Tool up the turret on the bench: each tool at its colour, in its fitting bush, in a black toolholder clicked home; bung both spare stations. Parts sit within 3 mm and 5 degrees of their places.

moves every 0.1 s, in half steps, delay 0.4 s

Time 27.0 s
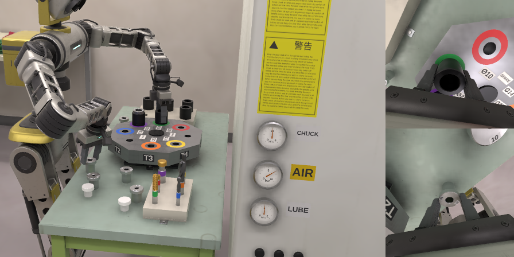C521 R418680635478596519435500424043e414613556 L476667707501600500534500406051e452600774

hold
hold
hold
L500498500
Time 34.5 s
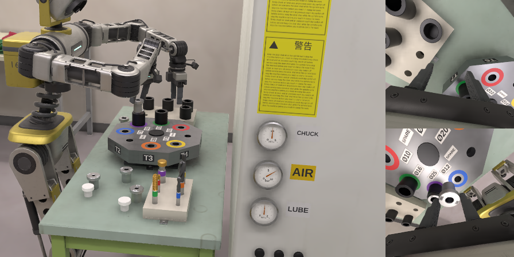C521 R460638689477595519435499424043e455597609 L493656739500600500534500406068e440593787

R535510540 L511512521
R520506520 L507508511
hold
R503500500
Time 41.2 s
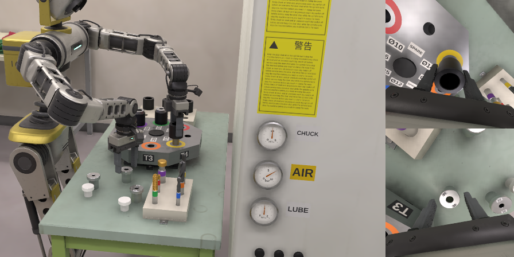C521 R452680619500600500435500424060e421605557 L492661655500600500534500406051e467599722

R501504498500500500490 L499534502
R501504498500500500490 L497530500
R501504498502500501490 L497514500
L497502500
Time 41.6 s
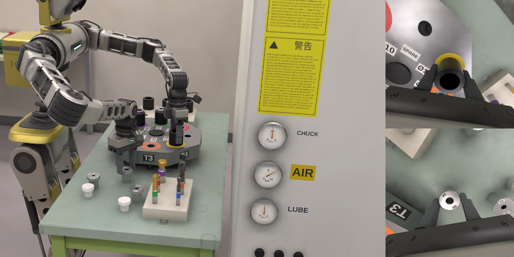C521 R452681619500600500435500424043e421606558 L492666655500600500534500406051e467601721

L497494500
L497486500
L500484500
hold
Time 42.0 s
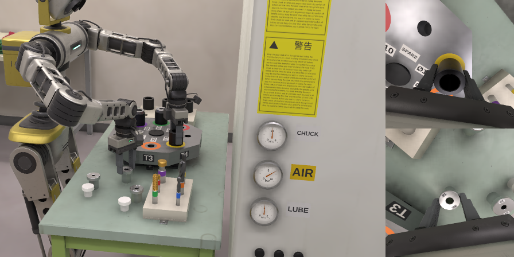C521 R452681619500600500435500424043e421606557 L492667655500600500534500406051e467601722

hold
hold
L500500500
L500506500500500500517
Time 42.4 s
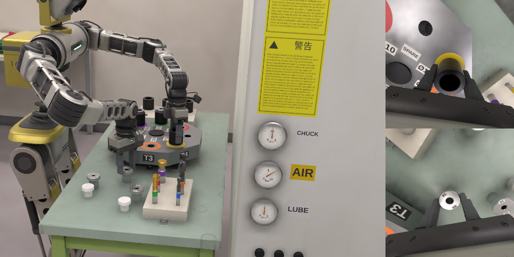C521 R452681619500600500435500424043e421606557 L492665655500600500534500406051e467600722

hold
hold
hold
hold
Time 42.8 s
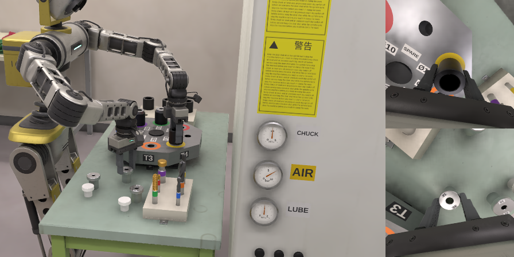C521 R452681619500600500435500424043e421606557 L492666655500600500534500406068e467601722

L500500500
L500496500
L500476500
L500456500
L502444501
L503446500500500500463
L501466498
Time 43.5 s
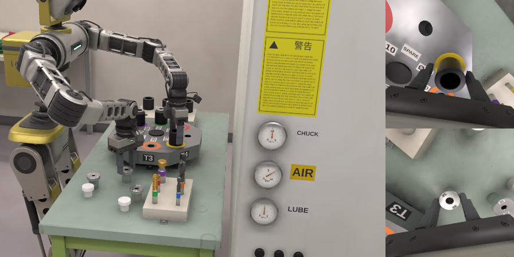C521 R452681619500600500435500424043e421606557 L492665655500600500534500406068e467600722

L498488499
hold
L501504498
L503510500
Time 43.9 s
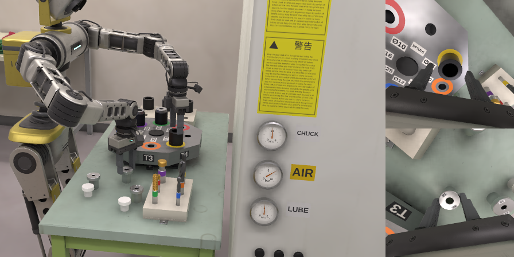C521 R452681619500600500435500424043e421606557 L492654655500600499534499406051e467595723

L500518500
L500522500
L500526500
L500532500
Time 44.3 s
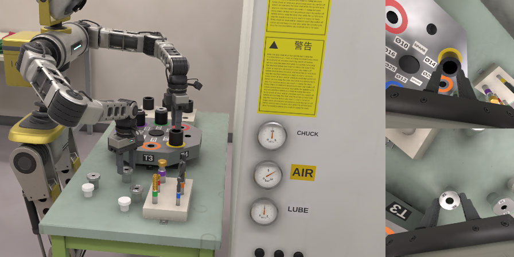C521 R452681619500600500435500424043e421606557 L492654655500600500534500406031e467595723

L500546500
L500548500
L500544500
L500528500
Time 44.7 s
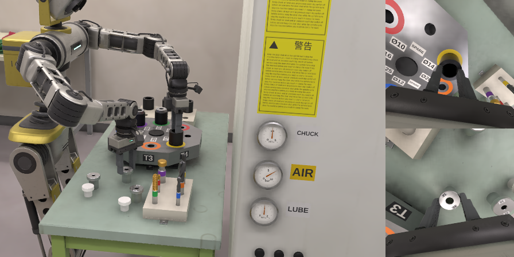C521 R452681619500600500435500424043e421606557 L492657655500600500534500406031e467596722

L500510500
L500498500
L500490500500500500536
L500486500
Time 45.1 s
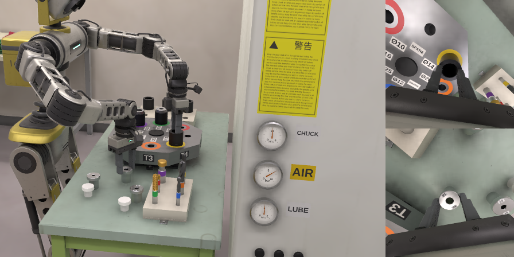C521 R452681620500600500435500424043e421606557 L492657655500600500534500406032e467596722

L500488500
hold
hold
L500504500
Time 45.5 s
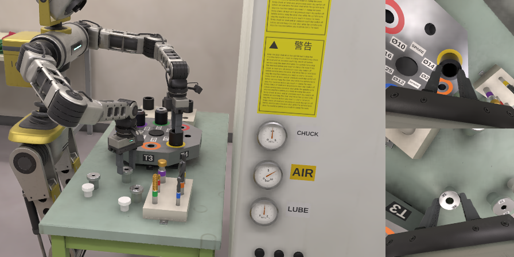C521 R452681619500600500435500424043e421606557 L492655655500600500534500406068e467595722

L500510500
L500520500
L500526500
L500530500
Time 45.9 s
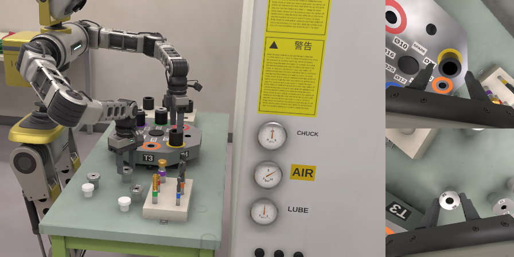C521 R452681619500600500435500424043e421606557 L492654655500600500534500406068e467595723

L501528498
L501518498
hold
hold
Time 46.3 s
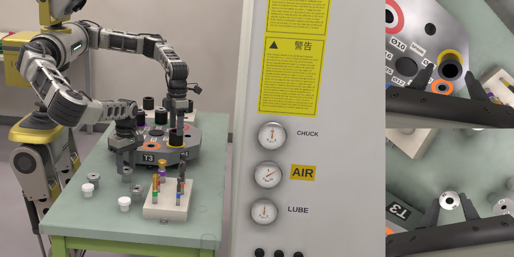C521 R452681619500600500435500424043e421606557 L492659655500600500534500406068e467598722

L500500500500500500460
L500500500500500500460
L500500500500500500460
L500500500500500500490
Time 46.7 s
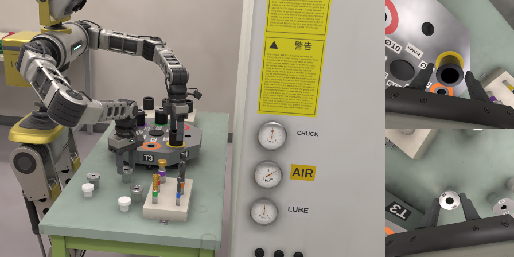C521 R452681619500600500435500424043e421606557 L492662655500600500534500406068e467599722

L500500500500500500490
L500500500500500500490
hold
L500494500
L500488500
L500486500
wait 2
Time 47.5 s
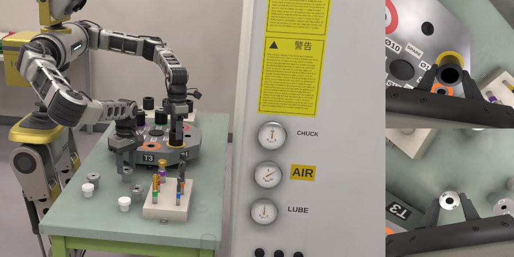C521 R452681619500600500435500424043e421606557 L492662655500600500534500406051e467599722

L500492500500500500517
L500496500
hold
R500502500 L500500500
R500494500 L500480500
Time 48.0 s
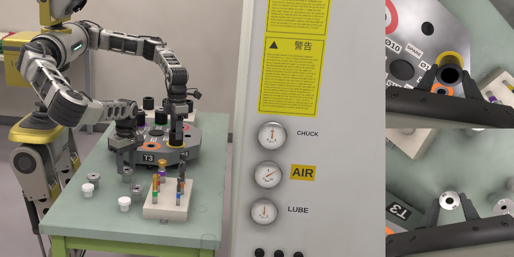C521 R452681619500600500435500424043e421605557 L492662655500600500534500406052e467598722

R500482500 L498460503
R505458504 L492452527
R508440509 L485454554500498500500
R516432515 L477466584500496500500
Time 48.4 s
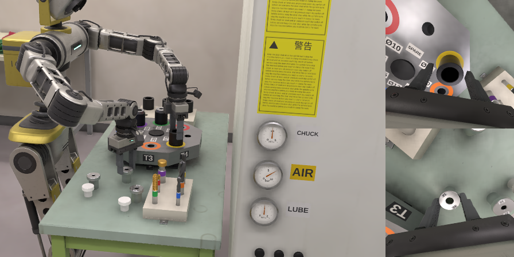C521 R452681619500600500435500424043e421605557 L492661655500600500534500406068e467597722

R524430521 L472480603500494500500
R530434526 L470490612500494500500
R532438530 L469494613500492503500
R535440533e539474528 L468498612500492503500
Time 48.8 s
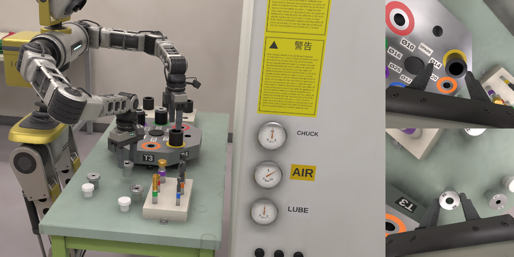C521 R453672620500600500435500424043e422601557 L490651663500600500535500406068e468593734

R538444535e541472532 L468502612502492501500
R540448537e540474534 L469504613502490501500
R541450538 L469506613502490501500
R546454539 L468506612500490500500
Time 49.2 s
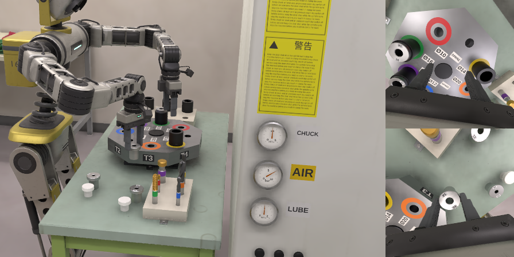C521 R459658626500600500435500424043e430597562 L483648686500600500540500408068e462592759

R548458543 L468508612500490500500
R549462544 L468508612502490501500
R551466545 L469510610502490501500
R552474546 L469512610500490500500
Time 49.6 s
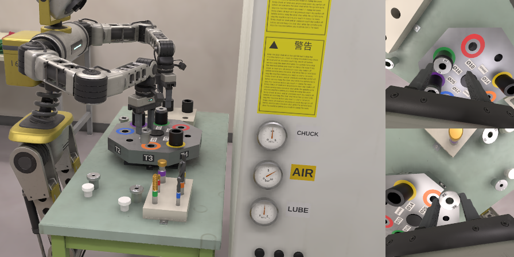C521 R468647634499600500435500424043e438592570 L477649710500600500546500411068e448592780

R554482548 L470514612500490500500
R551494545 L470516612502490501500
R546504542 L469518610502492501500
R535510530 L469522610502494501500
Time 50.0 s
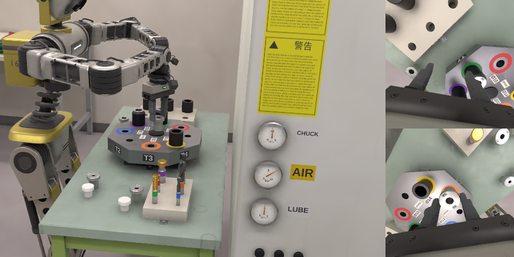C521 R479640643499600500435500424043e446588581 L470651734500600499552499415068e427591796

R521508519 L469524608500494500500
R513506510 L471526595
R506504505 L478528577e449496503
R503502502 L488522551502498501500e473500502
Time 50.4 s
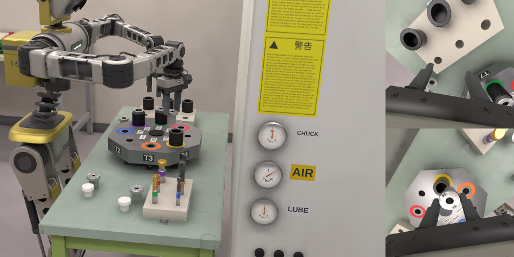C521 R490639653499600500435500424043e452588593 L463655758500600500558500418068e405589803

L495514526e489500501
L498506509e495500503
L499502502501500498500
hold
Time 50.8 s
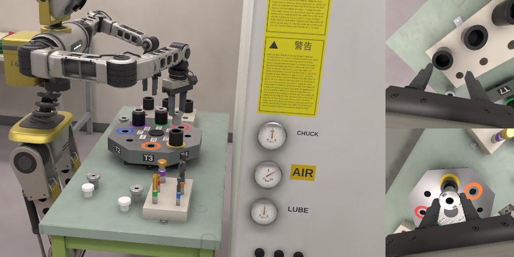C521 R492641655500600500435500424043e452589595 L458661777500600499560500420068e393588804

hold
R497514500
R497530500
R499536502
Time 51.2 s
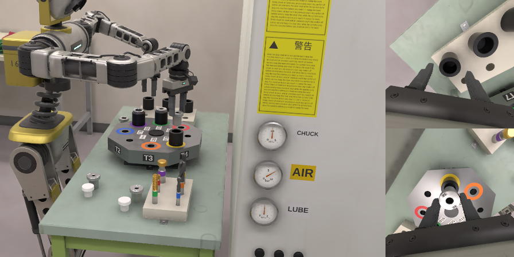C521 R492641655500600500435500424043e452589595 L457662779500600500560500420068e392588804

R500532500
R500534500
R500538500
R500536500
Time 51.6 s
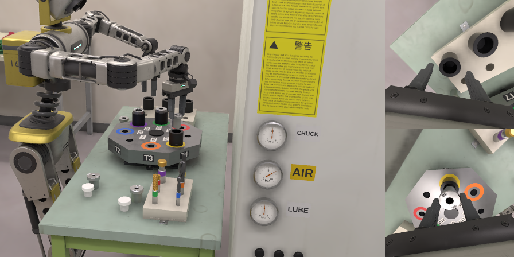C521 R492645655500600500435500424043e452592595 L457662779500600500560500420068e392588804

R500530500
R498518499
hold
hold
